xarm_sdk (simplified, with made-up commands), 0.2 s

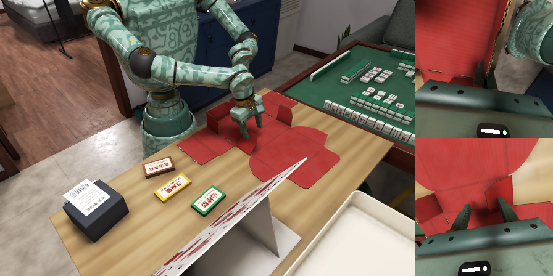R 622 -33 833, 18 18 -97, -2 -98 -19, 60. L 449 89 811, 0 0 -100, -100 5 0, 3. Base. Camera 1080 -636 1442, -58 49 -65, 68 73 -5
right.set_servo_cartesian([622.3, -32.6, 832.5, -168.9, -10.1, -3.2])
right.set_gripper_position(467)
left.set_servo_cartesian([449.1, 89.0, 811.2, 179.9, 0.1, -92.7])
left.set_gripper_position(20)
base.move(0.0, 0.0, 0.0)

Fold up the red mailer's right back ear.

right.set_servo_cartesian([622.1, -22.1, 813.0, -171.6, -10.2, -3.2])
right.set_gripper_position(466)
left.set_servo_cartesian([449.2, 88.5, 811.6, 179.9, -0.2, -93.0])
left.set_gripper_position(0)
base.move(0.1, 0.0, 0.0)
